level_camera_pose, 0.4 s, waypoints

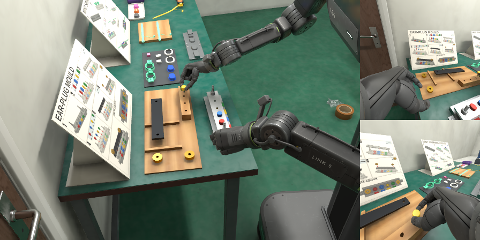R -37 735 1018, -51 77 -39, -61 0 79, 6, tips 13 24 104, 14 50 105, 6 37 55, -8 34 50, -18 33 45. L 69 659 666, -9 75 65, 99 -1 14, 18, tips 12 -18 104, 13 -61 106, 5 -36 62, -9 -34 55, -18 -33 50. Base. Camera 812, -5 66 75, 100 7 0
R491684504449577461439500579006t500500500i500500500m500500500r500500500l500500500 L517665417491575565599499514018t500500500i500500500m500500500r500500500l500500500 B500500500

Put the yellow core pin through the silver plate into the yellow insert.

R505680493461577450421499561000t502514496i502488495m500501497r500501497l500501498 Lt500501500r500500499
